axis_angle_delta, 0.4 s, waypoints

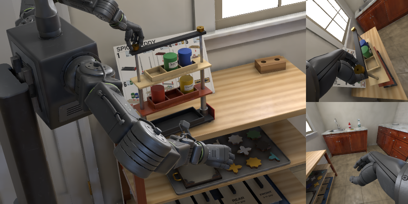R 371 -330 302, 46 54 -71, 77 -64 0, 24, tips 13 21 104, 18 58 106, 3 58 105, -11 58 103, -23 60 91. L 441 251 422, 0 0 -100, -99 -17 0, 23, tips 13 -22 104, 18 -58 105, 3 -56 105, -11 -53 102, -23 -54 92. Base. Camera -359 -1280 1234, 41 74 -52, 84 -53 -9

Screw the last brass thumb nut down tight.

right position: 0.0 0.0 0.0
left position: 0.0 0.0 -0.1; rotation: 0.00 0.01 -1.00 34.3; gripper: 0.8; thumb: 0.0 -1.4 -0.4; index: -0.1 0.9 -0.2; middle: 0.1 0.6 -0.2; ring: 0.0 0.1 0.0; little: 0.0 0.1 0.0
base: 0.0 0.0 0.0
